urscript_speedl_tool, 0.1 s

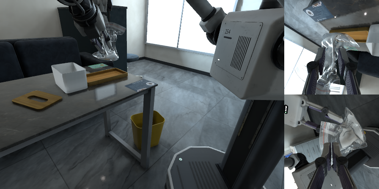R -139 22 615, 31 64 -71, -25 77 59, 2. L -132 85 546, 14 69 71, -95 30 -10, 24. Camera 1096, 2 45 89, 100 -4 0

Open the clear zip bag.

speedl(in_tool([0.000, 0.000, 0.000, 0.00, 0.00, 0.00]), a=5) # right
rq_move(255) # right
speedl(in_tool([-0.003, 0.001, -0.005, -0.02, -0.01, -0.02]), a=5) # left
rq_move(191) # left
